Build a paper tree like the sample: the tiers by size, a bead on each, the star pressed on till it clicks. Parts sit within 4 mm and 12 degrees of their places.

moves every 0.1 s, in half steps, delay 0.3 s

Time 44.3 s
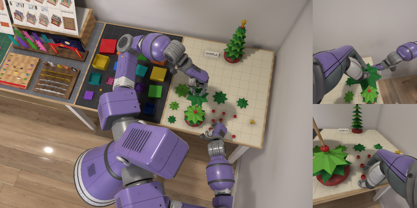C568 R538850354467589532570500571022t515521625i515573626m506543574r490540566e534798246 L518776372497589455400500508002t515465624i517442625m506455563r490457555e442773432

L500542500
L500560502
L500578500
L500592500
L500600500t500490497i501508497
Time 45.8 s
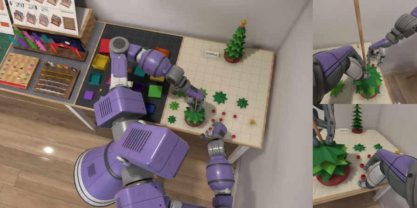C568 R538850354467589532570500571022t515521625i515573626m506543574r490540566e534798246 L518826372497589454400500508002t516465624i516441625m506455563r490457555e429777432

Rt500501500i500498500 Lm500500501
R502506501t500505500i500494500 Lt500497499i500503499
R505516505 Lt500499500i499500500m500500499r500500499
R505520505t500505500i500494500 L500500502500498500500t500501500i500499500m500500499r500500499
R503520503t499505500i500494500 Lt500501500i500499500
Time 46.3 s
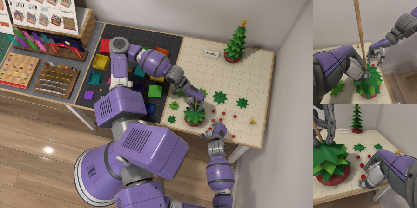C568 R538850354467589532570500571021t515521625i515572626m506543574r490540566e534798246 L518826372497589455400500508003t516466624i516441625m506455563r490457556e429777432

R500514502t499504500i500494500 L497498519t500502500i500498500
Rt499505500i500493500 L494494549500502500500t500503500i499497500
Rt500505500i501493500 L482502575494502501500t500509500i500491500m500500502r500502504
Rt500505500i501493500 L469520588486502503500t500510500i500489500m500501507r500503506
Rt500502499 L460534593482500503500m500501505r500503507
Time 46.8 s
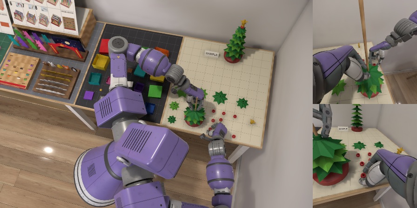C568 R539854355467589532570500571010t515528625i515563626m506544574r490540566e533800247 L518826375497589455400500507006t516468625i516439625m507455563r490457555e428776432

Rt500506498i501494498m500500499r500500499 L454542588482500501500m500500506r500501506e471478493
Rm501500497r500500497 L457548581487500499500m500500506r500500505
Rt500508499i501494498 L460556578
R500482500m500500497r500500497 L472560569
R499450502m500500497r500501498e512470499 L485556562
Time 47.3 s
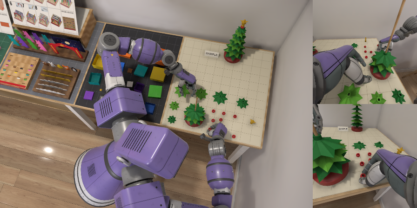C568 R539854355467589532570500571006t516529625i516557626m506544574r490540566e533800247 L508833398495582443400500508021t515478625i516428625m507456570r490460564e419765430

R495420505 L494540541
R491404506 L498518515
R489394507500504500500
R487396507500506500500e515446509
R486398510500506500500e515442511
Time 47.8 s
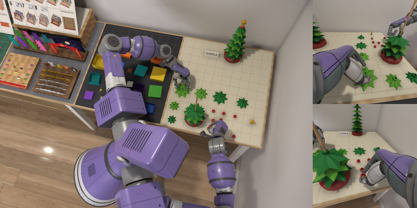C568 R538842356468589532570500571005t515531625i516558626m506544569r490541562e535795247 L503846413496582442400500508022t515479625i516428626m507456574r490460566e420769430

R486398510498508500500e513442519
R484398510498510500500e512442522
R483396513500510500500e509440527
R479396516500510500500e507440527
R476400519500508500500e503440536
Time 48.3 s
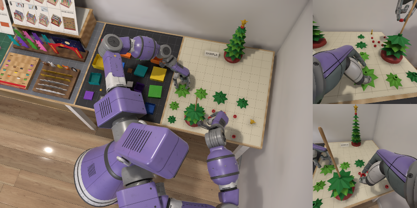C568 R534813358470589534575500567005t515531625i516558626m506544569r490541562e539781249 L503846413495582443400500508022t515479625i516428626m507456574r490460566e420769431

R469404524500508500500e500436541
R462412530500508500500e496438550
R454432539500506500500e494446557
R448468546e493466562
R460492537t501507498i500492498m500500499r500500499e493482547
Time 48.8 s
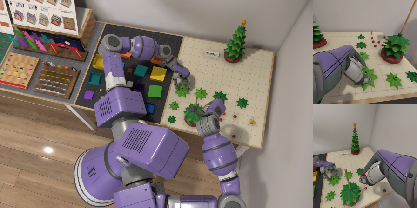C568 R528786363473589536580500560005t515531625i516558626m506544569r490541562e541764258 L503846413495582443400500508022t515479625i516428626m507456574r490460566e420769431

R482498517
L500500500
hold
hold
R499508502
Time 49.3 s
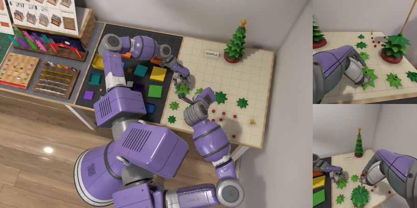C568 R518780371474589537581500558005t516531625i516558627m506544568r490541561e539756270 L503846413495582443400500508022t515479625i516428626m507456574r490460566e420769431

R500518502
R500530502
R500538500
R500558500
R500582500500502500500
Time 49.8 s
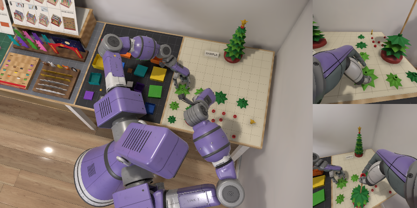C568 R519781371474589537581500558005t516531625i516558627m506544568r490541561e539757270 L503846413495582443400500508022t515479625i516428626m507456574r490460566e420769431

R500594500e503554497
R500600500e502556493
R500598500e500558494
R500592500e497558497
R500574500e497546495
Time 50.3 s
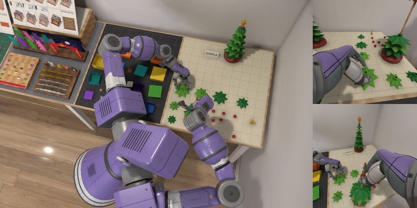C568 R519802371474589537582500558005t516531625i516558627m506544568r490541561e540768270 L503846413495582443400500508022t515479625i516428626m507456574r490460566e420769431

R500556500
R500534498
R500514498
R500502500
hold
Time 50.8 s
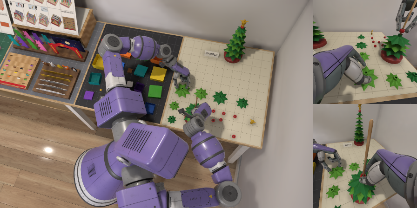C568 R519823371474589537582500558005t516531625i516558627m506544568r490541561e540781269 L503846413495582443400500508022t515479625i516428626m507456574r490460566e420769431

hold
Ri501493498 L502502500t500498500
R500500500500498500500t500503499i500497499 L504510499t500494500i500505500
Rt500499500i500501500 L506518499
L504520499t499494500i499505500
R503500497t500498500i500502500 L502516501t499495500i499505500
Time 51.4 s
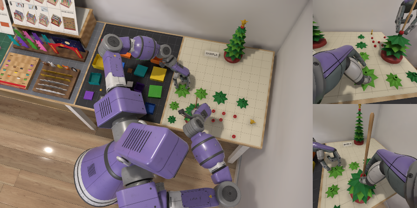C568 R519823371474589537582500558005t516531625i516558627m506544568r490541561e539782268 L503846413495582443400500508022t515479625i516428626m507456574r490460566e421769431

R520496480500498500500t500498500i500502500 L502510501t500495500i500505500
R539496465500494500500t500497500i499504500 Lt500495500i500506500
R557512458500484500500t500493500i499510499m500500502r500499502 Lt500495500i501506500
R566532460500476500500t500490500i499513499m500499503r500499504e500494434 Lt500495500i501506500
R567552472500472500500t500493499i500510499m500500505e498498453 Lt500495500i501506500
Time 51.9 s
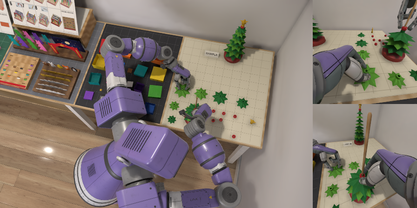C568 R520823370473589537581500559008t515528625i516560627m506544568r490541561e540782266 L504851413495582443400500508009t515470625i515435626m507456574r490460566e422772431

R561562488500470500500t500498499m500499503r500500503 Lt500497499i500503499
R549572504500472500500t500502500i500501500m500500502 Lt501493497i501507497m500500499r500500499
R539580515500476500500t500502500i500499500m500500501 L500496500t501489496i502511496m500500497r500500497
R526572520502486500500i500499500 L507468494t500493498i501507498
R518560520501494498500e495526530 L515436488m500500497r500500497
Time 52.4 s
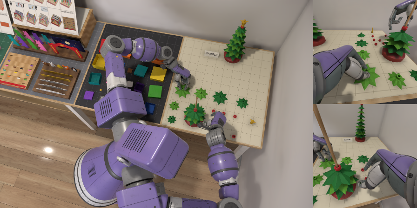C568 R536833361466589530567500575023t515519624i515573626m507543573r490540565e540782253 L504850413495582443400500508003t515466625i516440626m507456574r490460566e422772431

R507536513500498498500 L520414480t501494498m500500497r500500497
L525402477t501493498m500500497
L527398477t501492497i501508497m500500497r500500497
L527400475t501490497i501509497m500500497r500499497
L525400475t502489497i502510497m500500497
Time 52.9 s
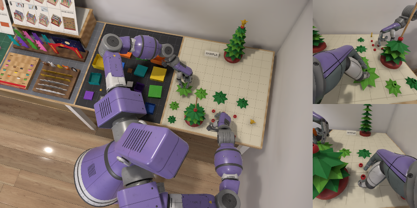C568 R543849365463589526557500582021t515521624i515573626m507543574r490540566e539788260 L507839411496582443400500508002t515466624i516441626m507456570r490460562e420768430

L522398474t502488496i502511496m500500497r500499498
L520400472m500500497r500499498
L519402470
L517402469t501489497m500499498r500499499
L516398465
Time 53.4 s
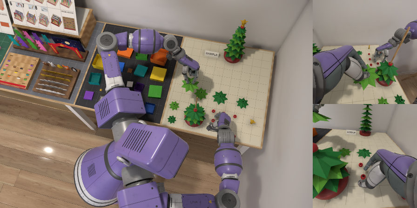C568 R543850365463589526557500582021t515521624i515573626m507543574r490540566e539788261 L513814405495582443400500508002t515465624i516441626m507456566r490459558e418764430

L512406458
L509412446
L504430429e551522507
L501458415e547512505
L500488413
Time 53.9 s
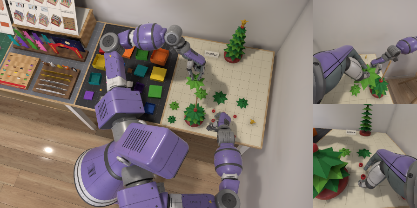C568 R543850365463589526557500582021t515521624i515573626m507543574r490540566e539788260 L517787396496582443400500508002t515465624i516441625m507455563r490458556e425768431

L501512423
L501514454
hold
hold
hold
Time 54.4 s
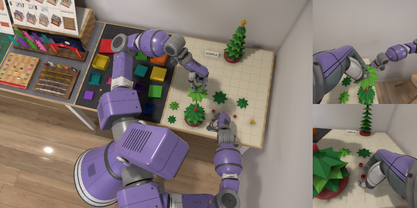C568 R543850365463589526557500582021t515521624i515573626m507543574r490540566e539788260 L518775376495582443400500508002t515465624i516441625m507455563r490458556e437773432

L498518500
L498536500
L499538502
L499536502
L498550500
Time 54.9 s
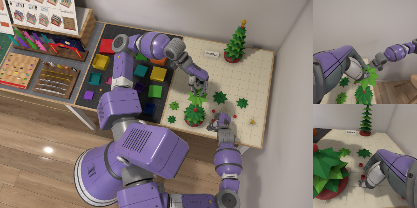C568 R543850365463589526557500582021t515521624i515573626m507543574r490540566e539788260 L518778372495582443400500508002t515465624i516441625m507455563r490458556e436773432

L500574500
L500592500
L500600500
L500604500
L500594500
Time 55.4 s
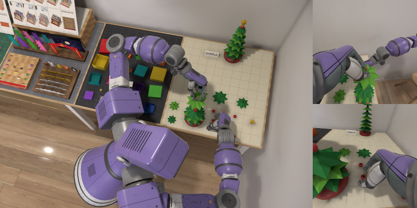C568 R543850365463589526557500582021t515521624i515573626m507543574r490540566e539788260 L518792372495582443400500508002t515465624i516441625m507455563r490458556e429772432

L500574500
L500552500
L498528500
hold
hold
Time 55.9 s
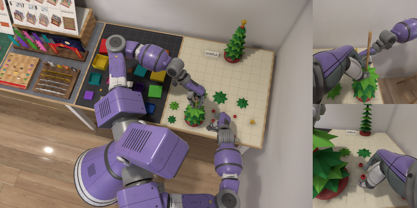C568 R543850365463589526557500582021t515521624i515573626m507543574r490540566e539788260 L518817372495582443400500508002t515465624i516441625m507455563r490458556e427774432

hold
R503510503t500502500i500497500 Lt501491497i501508497
R504520507t500505500i500494500 L502500500500498500500t500497499i500503499
R504522507 Lt500501500i500499500
R503518503t500504500i500494500 L501498506t500502500i500499500
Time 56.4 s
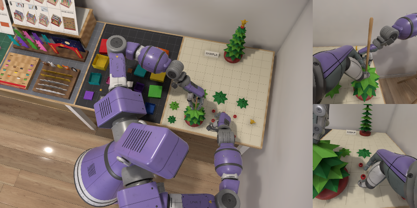C568 R543850365463589526557500582021t515521624i515573626m507543574r490540566e539788260 L518821372495582443400500508002t515465624i516441625m507455563r490458556e427774432

Rt499504500i500494500 L509494527t500502500i500498500
R500504500t499504500i500494500 L519492551500502500500t500502500i500498500
Rt499504500i500494500 L538502567t500506500i500494500m500500502r500501502
Rt500504500i501494500 L555520569t500511500i499489500m500502504r500501505
Rt500505500i501494500 L565536562m500502507r500502506
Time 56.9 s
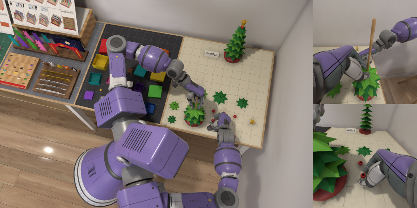C568 R543854367463589526557500582012t516527624i515565626m507543574r490540566e538791262 L519820375496582443400500507005t515467624i516439625m507455563r490458556e427774432

Rt500503499i501497499 L569546551502498500500m499500506r500501506e554552494
Rt500505498i501495498m500500498r500500498 L568556540502490500500m499500506r500501505e554542492
R498498500m500500497r500500497 L564562533502482500500m500500505e549540490
R497470497t500508499i501493499 L563566529500486500500m500500502r500500502
R495436495t500507499m500500497r500500497 L563568527m500500502
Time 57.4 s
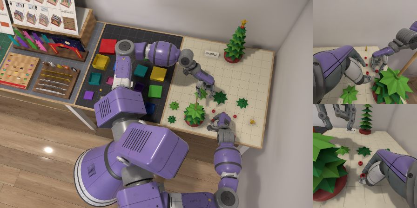C568 R543854367463589526557500582007t516529625i516559626m507543574r490540566e538791262 L533826391495582442400500508021t515478624i515428625m507457569r490460562e437784431

R492410494 L558560524502498500500
R488402493e510442481 L546548519
R485396491500504502500e509434479 L527528510
R482394492500510502500
R479396491500514500500
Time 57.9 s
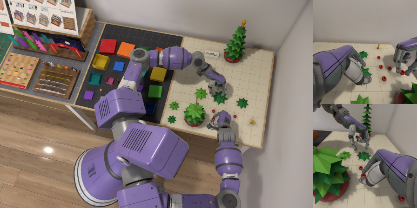C568 R543845366463589526557500582005t515531625i516558627m507543570r490540562e539785260 L549842399500581442400500500022t515479624i515427625m506457573r490460566e452797426

R478394493500516500500
R476400496498518500500e498438492
R474400496498518500500t502506499i500494498m500501499r500501499e496434499
R469398500500518500500e493432506
R466400503500518500500e490434511
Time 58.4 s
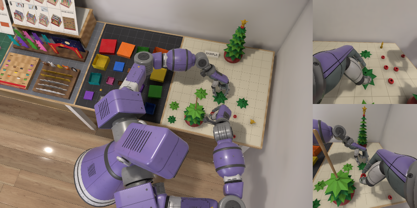C568 R537814364466589530565499576005t515531625i516558627m507543569r490540561e541769255 L554846400500582443400500500022t515479624i515427625m506457574r490460566e456800425

R457406511500518500500e488436526
R450418521500516500500e485438539
R444446533500512500500e486450549
R446476539500508500500e487462553
R467496525e492482535
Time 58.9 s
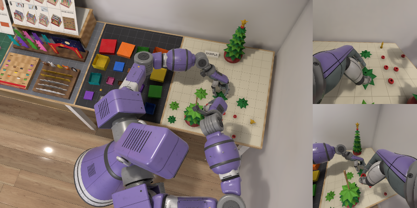C568 R529787364472589535577500563006t516530625i516558626m507544568r490541560e538751257 L554847400500582443400500499022t515479624i515427625m506457574r490460566e456799425

R488500509
R500500500500500502500
L500500500
hold
hold
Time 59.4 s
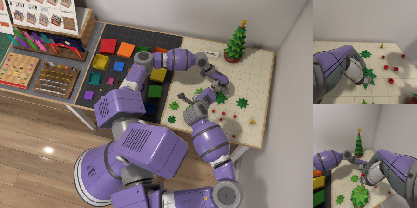C568 R518780371474589537581499558006t516530625i516558626m507544568r490541560e536743267 L553847401500582443400500499022t515479624i515427625m506457574r490460566e456799425

hold
L500500502
hold
hold
hold
R500512502
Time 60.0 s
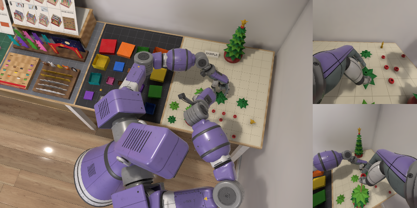C568 R519780371474589537581500558006t516530625i516558626m507544568r490541560e536743267 L553847401500582443400500499022t515479624i515427625m506457574r490460566e456799425

R501526504
R500542502
R500558502
R500580500
R500598500e512554507
R500604500e510554508 Le500502500
